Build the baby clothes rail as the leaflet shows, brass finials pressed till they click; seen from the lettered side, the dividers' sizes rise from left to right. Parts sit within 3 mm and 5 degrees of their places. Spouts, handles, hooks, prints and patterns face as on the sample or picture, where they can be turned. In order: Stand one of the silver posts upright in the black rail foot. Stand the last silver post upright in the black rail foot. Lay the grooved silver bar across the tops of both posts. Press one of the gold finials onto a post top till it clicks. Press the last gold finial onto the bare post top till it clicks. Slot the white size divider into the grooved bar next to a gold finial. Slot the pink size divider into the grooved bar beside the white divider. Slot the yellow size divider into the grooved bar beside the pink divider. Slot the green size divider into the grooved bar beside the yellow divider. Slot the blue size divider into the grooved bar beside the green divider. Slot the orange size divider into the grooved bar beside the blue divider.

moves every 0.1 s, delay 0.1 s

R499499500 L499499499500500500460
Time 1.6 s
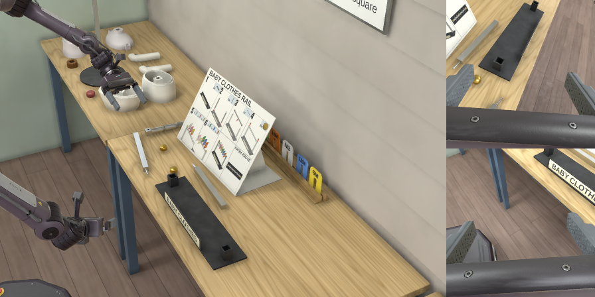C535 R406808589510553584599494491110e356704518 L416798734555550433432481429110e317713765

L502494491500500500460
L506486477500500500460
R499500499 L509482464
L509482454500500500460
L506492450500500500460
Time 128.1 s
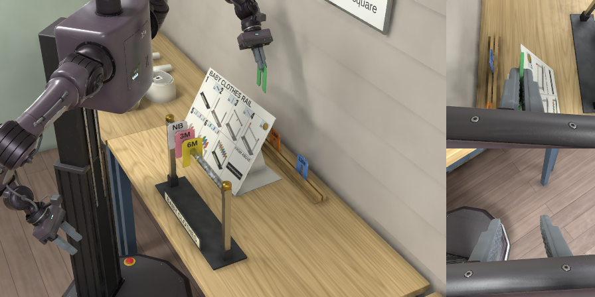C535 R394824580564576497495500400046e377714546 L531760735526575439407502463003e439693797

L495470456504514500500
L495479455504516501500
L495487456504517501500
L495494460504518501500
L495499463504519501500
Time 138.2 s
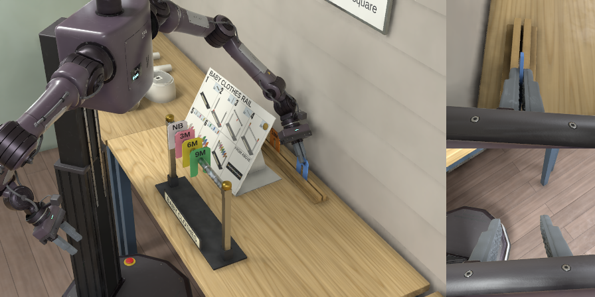C535 R395824580564577497495500400046e377714546 L570843714531572438411500455004e492739764

L499499501500500500497
L499497501
L499484500
L499470499500501500507
L496458496501504500500
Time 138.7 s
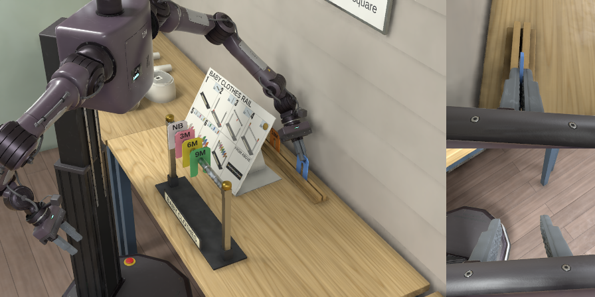C535 R395824580564577497495500400046e377714546 L570839713531572438411500455003e491737766

L492452490503508500500
L491450486504510500500
L489451484504512500500
L489451483504513501500
L489451482504514501500
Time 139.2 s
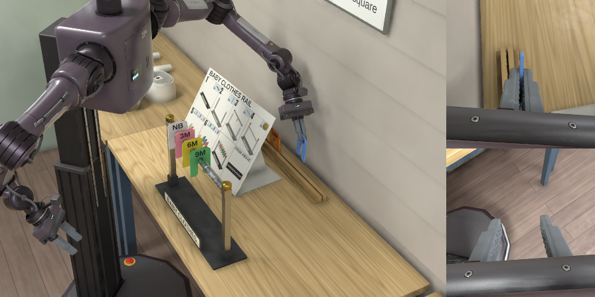C535 R394824580564577497495500400046e377714546 L566813707521576438404503471003e490722775

L488451481504514501500
L486452480504514501500
L484453479503515501500
L482455476503516501500e512482490
L479458473503516501500e512482487
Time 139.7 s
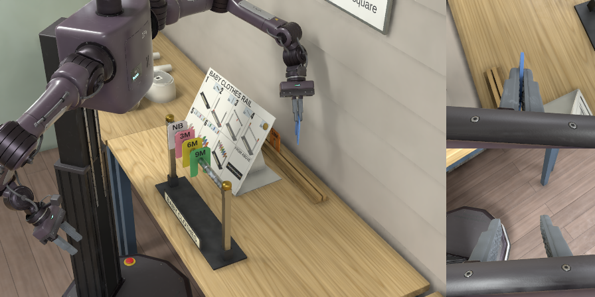C535 R395824580564577497495500400046e377714546 L559788696504580440400503497003e492712775

L475461471502517501500e511484485
L471467468501517501500e512486485
L467474467501517501500
L464481465501517501500
L462488464500516502500
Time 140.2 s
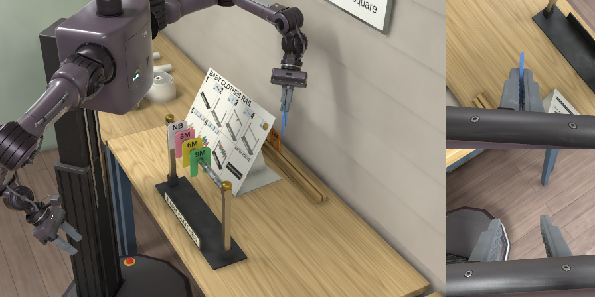C535 R395824580564577497495500400046e377714546 L544770679484582445404501529003e498703768

L460492465500515502500
L458494466499516502500
L457495468499516502500
L456497470498516502500
L454499472497516502500
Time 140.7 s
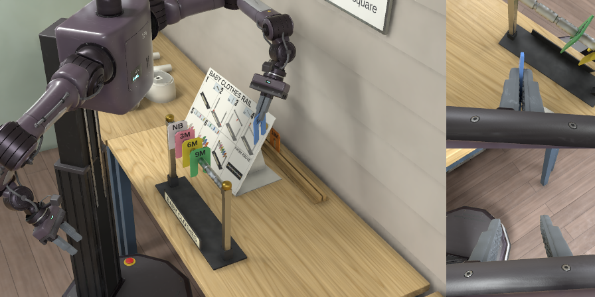C535 R394824580564577497495500400046e377714546 L522766659466581453417498556003e505702757

L452500474497516503500
L452501477497516503500
L452503478497516503500
L453507479496517504500
L457510481495516504500
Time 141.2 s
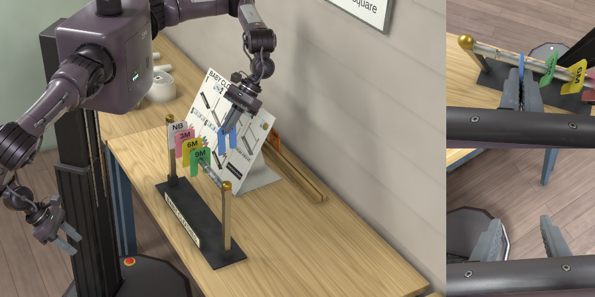C535 R394824580564577497495500400046e377714546 L496768645448577462439498579003e510704746

L469513488496512503500
L483512494497509502500
L493508499
L498502502499501501500
hold
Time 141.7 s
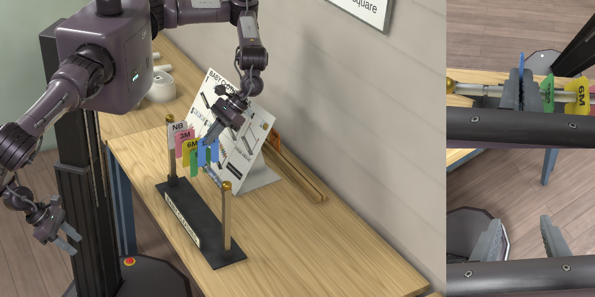C535 R395824580564577497495500400046e377714546 L484773639439572468454500589003e512708736

L499499502
L499501501
L499508500
L499515499
L500520500
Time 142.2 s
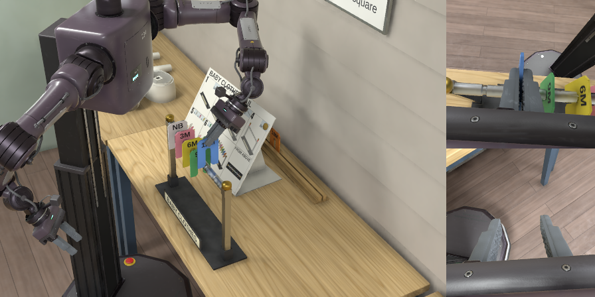C535 R394824580564577497495500400046e377714546 L484776639438572468453500589003e512709736

L500523501
L499527502
L499529501
L499524502
L499514501500501499521
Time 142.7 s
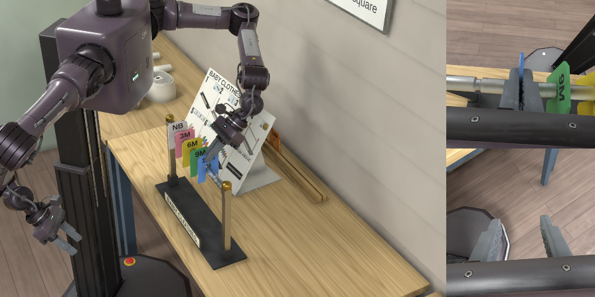C535 R394824580564577497495500400046e377714546 L484790639438572468453500589003e512715733

L499506501
L500501501
hold
hold
hold
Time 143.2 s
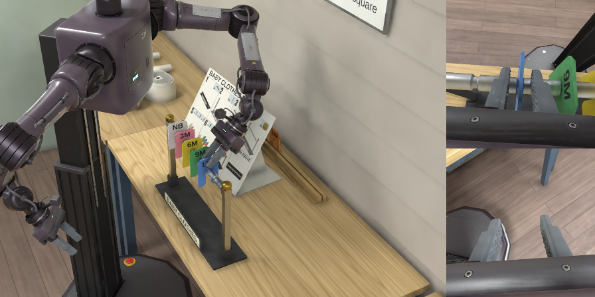C535 R394824580564577497495500400046e377714546 L484793639439572468454500589024e512716732

hold
hold
L499484502500499500500
L502469504500498500500
L515468513502493498500
L527476525504487497500
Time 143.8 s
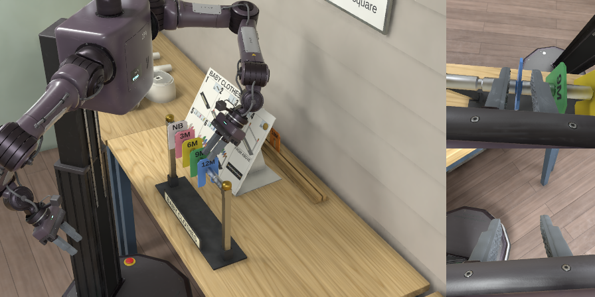C535 R395824580564577497495500400046e377714546 L485786639439573467453500588024e512714734

L536485533504485497500e493485536
L540492536504485497500
L540495538503485497500
L538497539503486497500
L535496541503487497500
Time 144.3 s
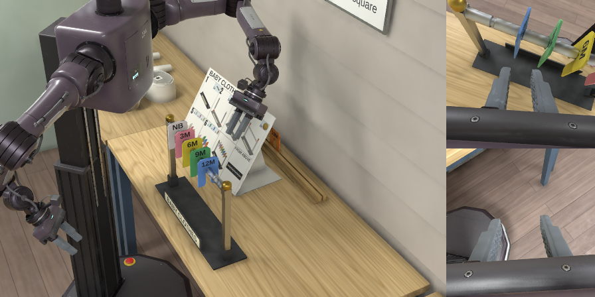C535 R395824580564577497495500400046e377714546 L506778658455579457429498570024e507707753

L532495543502487498500
L529494546501487498500
L526493548501487498500
L523493549501487498500
L521493550501487499500
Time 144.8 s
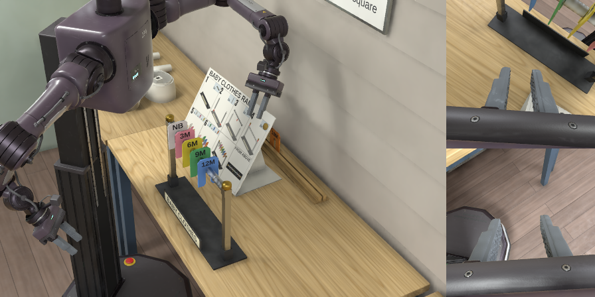C535 R394824580564576497495500400046e377714546 L523775683470582450414499550024e496705771

L519494550501488499500
L517496551501488499500
L516502551500487499500
L516509550500485499500
L515517548499485499500
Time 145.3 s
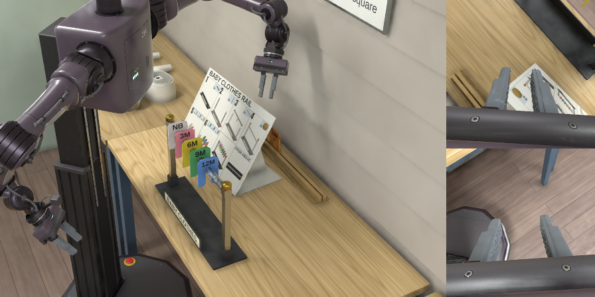C535 R394824580564577497495500400046e377714546 L533774711485582445404500527024e481705785

L514523546499485499500
L512529543498485498500
L511534540498485498500
L509538536498485499500
L508541533497485500500
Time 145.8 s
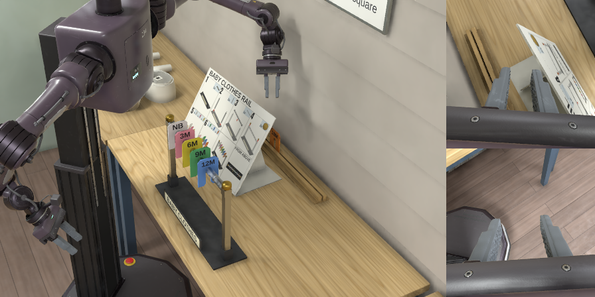C535 R395824580564577497495500400046e377714546 L540790735503580441400503499024e469707792

L507543531497486499500
L507544529497486499500
L507544527496486499500
L507545527496486499500
L506546526496486499500
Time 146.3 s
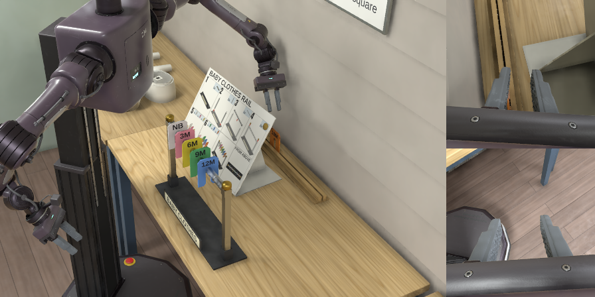C535 R395824580564577497495500400046e377714546 L544814752519576438404502472024e469710791

L505544523496487499500e519520488
L503536516496490499500e517521487
L503524508497494499500e510521490
L500514503498497500500
hold
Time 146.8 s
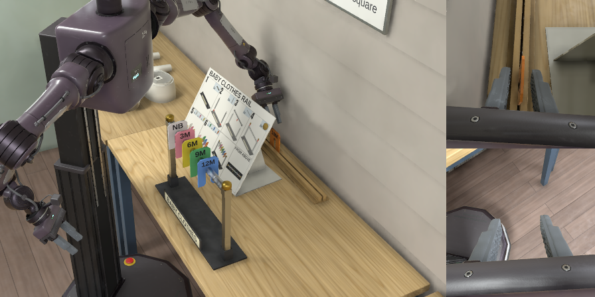C535 R395824581564577497495500400046e377714546 L547834761530572438410500456024e477720786

L499499499
hold
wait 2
L500499499
L499499498
L499499498
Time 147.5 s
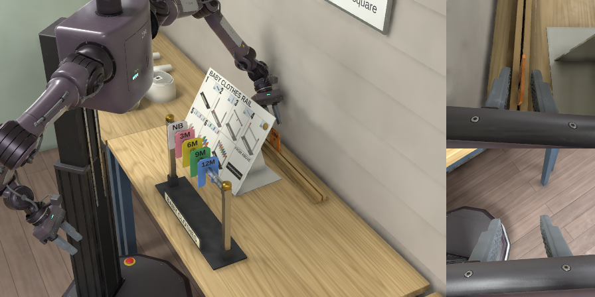C535 R395824580564577497495500400046e377714546 L547834761531572438410500455024e477722785

hold
hold
L501510493500499500500
L502521487
L500522490
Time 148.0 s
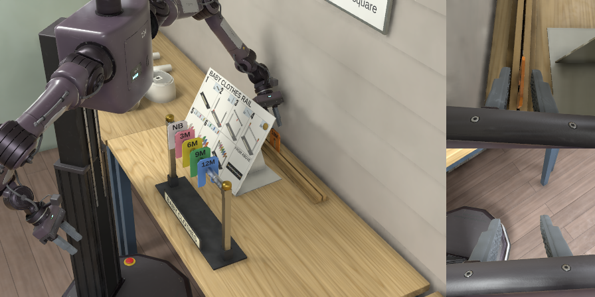C535 R394824580564577497495500400046e377714546 L547837759531572438411500455024e478723785

L500517497
L499509500
L498502500
hold
L499499500500500500497
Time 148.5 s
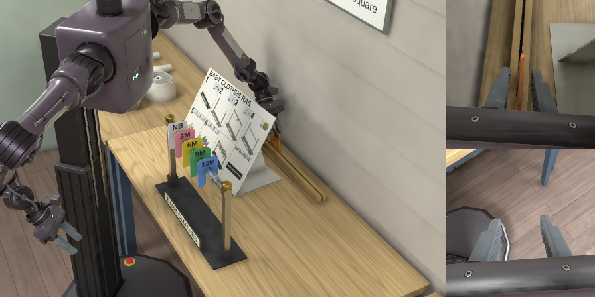C535 R395824580564577497495500400046e377714546 L547843757531572438411500455024e480730781

hold
hold
hold
hold
L499499500500500500497
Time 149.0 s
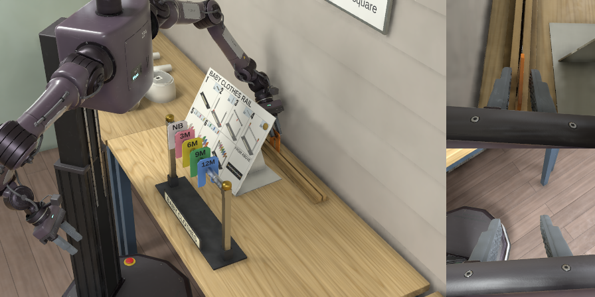C535 R395824580564577497495500400046e377714546 L548843757531572438411500455021e480730781

hold
L499499500501500500497
hold
L499499500500500499497
hold
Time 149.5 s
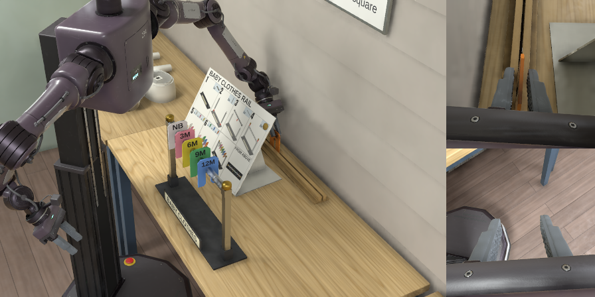C535 R395824580564577497495500400046e377714546 L548843757531572438411500455012e480730781

L499499500500500500497
hold
L499499500500500500497
hold
hold
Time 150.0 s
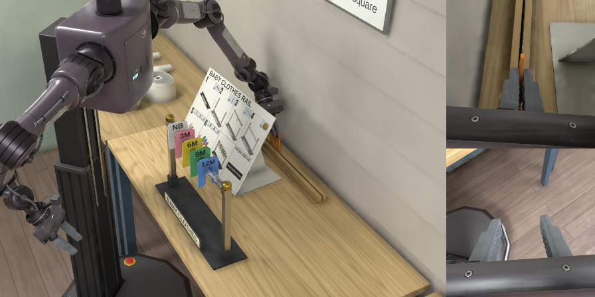C535 R395824580564577497495500400046e377714546 L547843757531572438411500455003e480730781

hold
L499499500500500500497
hold
hold
L500484500500500500507
L501467498
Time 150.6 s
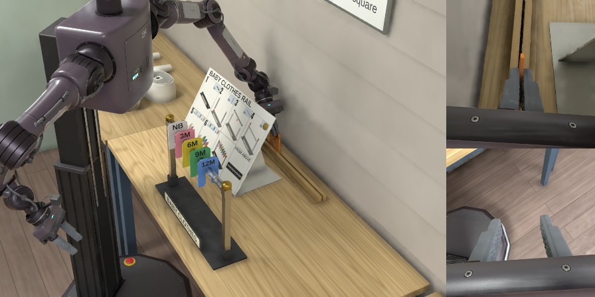C535 R395824580564577497495500400046e377714546 L547843757531572438411500455003e480730781

L501456489501502500500
L501453479502505500500
L501452472502506500500
L502453469502507500500
L503453468503508500500
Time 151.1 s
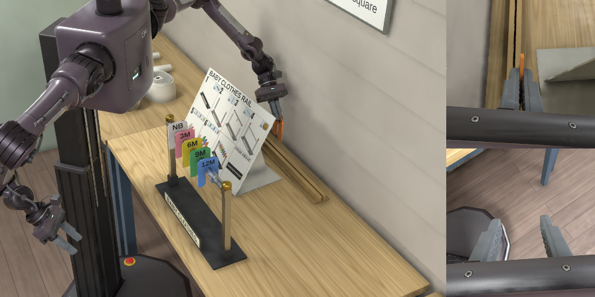C535 R394824580564577497495500400046e377714546 L549819748528574438408502460003e473713789

L503454469503508501500
L503455468502507501500
L503456468502507500500
L503456467502508500500
L502456466502508501500
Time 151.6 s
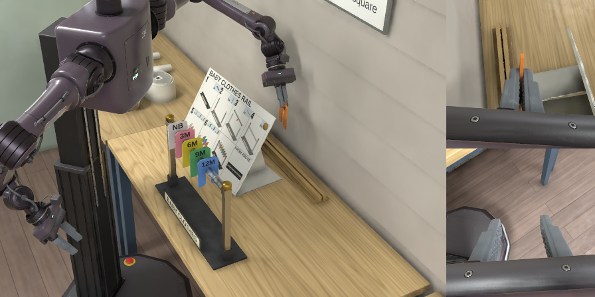C535 R395824580564577497495500400046e377714546 L551794730519577439404503474003e470709791

L501457465503509501500
L499458464503510500500
L497460462502511500500
L494463460502513501500e525487482
L490467457503515501500
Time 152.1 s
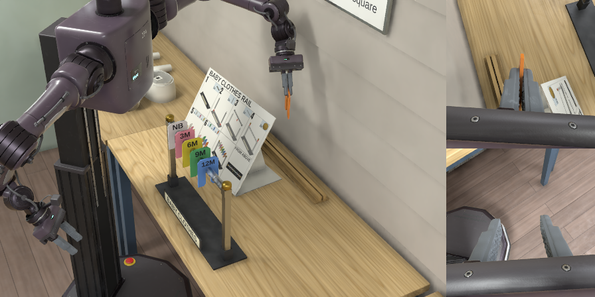C535 R395824580564577497495500400046e377714546 L551772710507580440400503493003e478706787

L487472456503517501500
L482480456502518501500
L480487459501519501500
L477494462501519501500
L475499465500519502500
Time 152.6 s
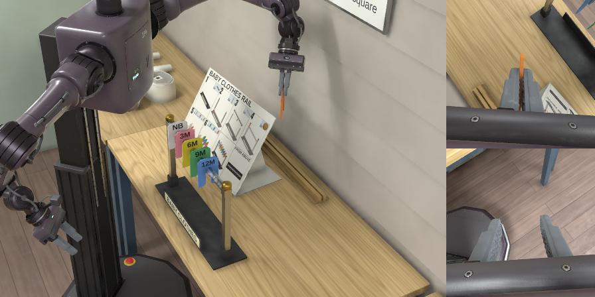C535 R395824580564577497495500400046e377714546 L543761687486583445403501526003e493699774

L474504467500519502500
L472508468499519502500
L471510467498519502500e517498472
L470510467498519503500e517498469
L468509465497518503500e515500466
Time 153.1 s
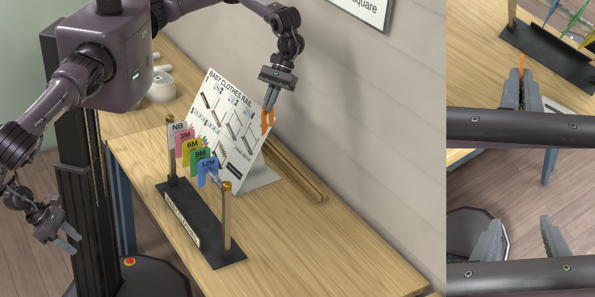C535 R394824580564577497495500400046e377714546 L529764667464581454419498559003e504697759

L466508463496518503500
L464507462496517503500
L463505461496515503500
L461502461497512503500
L461500462497510502500
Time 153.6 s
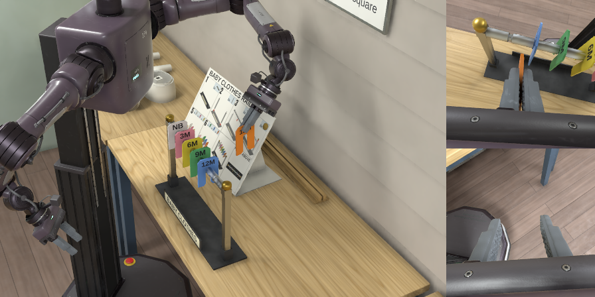C535 R394824580564577497495500400046e377714546 L510768646446576463442498581003e511699740

L461501463497508502500
L463504465497507502500
L473509474498505501500
L483512484
L492509494499501500500
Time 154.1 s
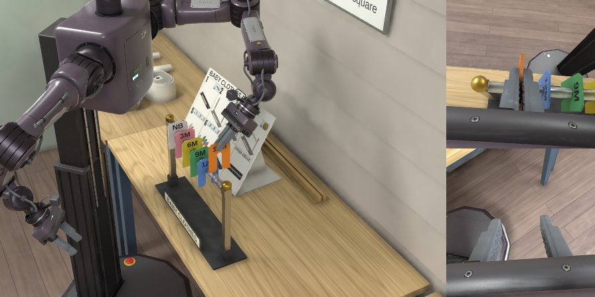C535 R394824580564577497495500400046e377714546 L493771628439573468453500588003e513703723

hold
hold
hold
hold
hold
L499499502
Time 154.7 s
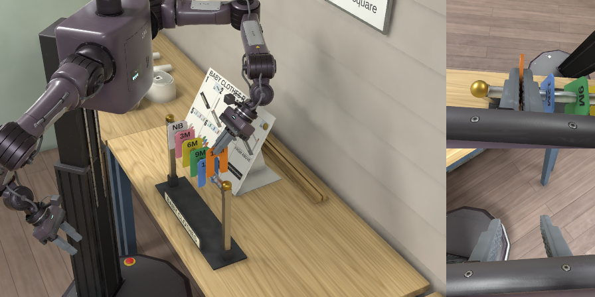C535 R394824580564577497495500400046e377714546 L491773626439572468454500589003e513704721

L499499503
hold
hold
hold
L499507500
L499516499
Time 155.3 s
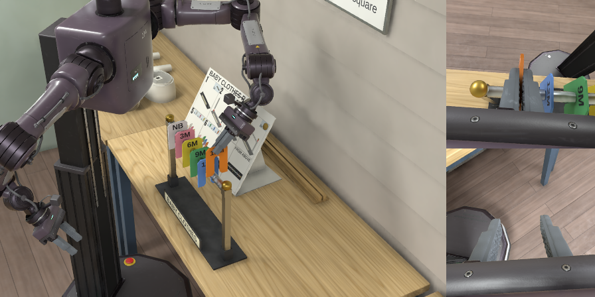C535 R394824580564577497495500400046e377714546 L491773626439572468454500589003e513704722

L499521500
L499523501
L499527502
L499529502
L500523502
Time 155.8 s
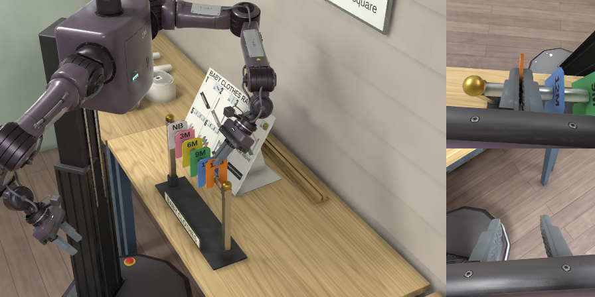C535 R394824580564577497495500400046e377714546 L491785626439572468454500589003e513710719

L499514501500500500521
L499507501
hold
hold
hold
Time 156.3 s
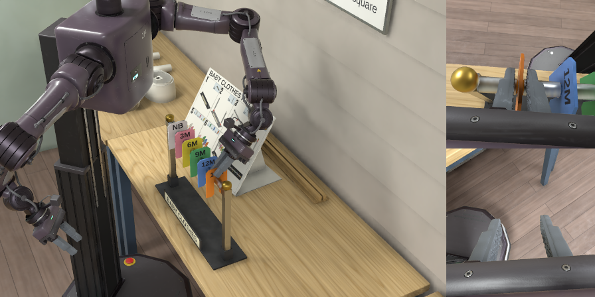C535 R394824580564577497495500400046e377714546 L491793626439572468454500589021e513713717

hold
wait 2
L500484502
L501467502500500500536
L506458505
L513456509
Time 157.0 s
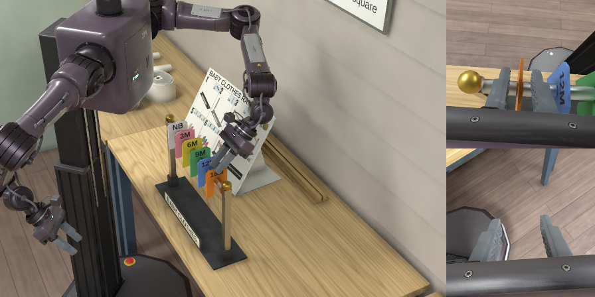C535 R395824580564577497495500400046e377714546 L491786626439572468454500589024e513710719

L524460514
L531468517
L528477516
L519484512
L509492506
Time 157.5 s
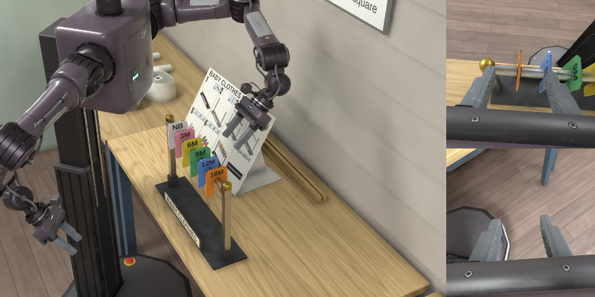C535 R394824580564577497495500400046e377714546 L504767633439572468454500589060e513698723

L502497502500500500500
hold
hold
L499500502
hold
L499501503
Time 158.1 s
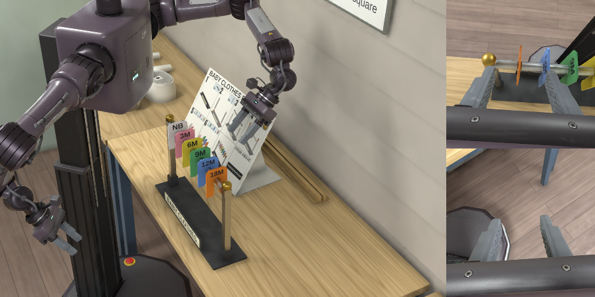C535 R394824580564577497495500400046e377714546 L506765634439572468454500589060e513696723

hold
hold
hold
hold
hold
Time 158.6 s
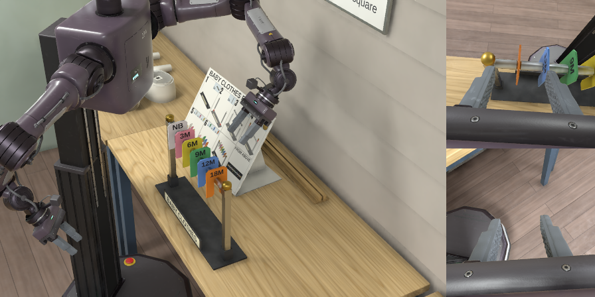C535 R394824580564577497495500400046e377714546 L506765634439572468454500589060e513696724

hold
hold
hold
hold
hold
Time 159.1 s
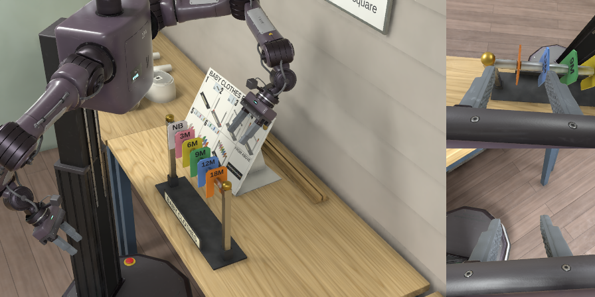C535 R394824580564577497495500400046e377714546 L506765634439572468454500589060e513696724

done
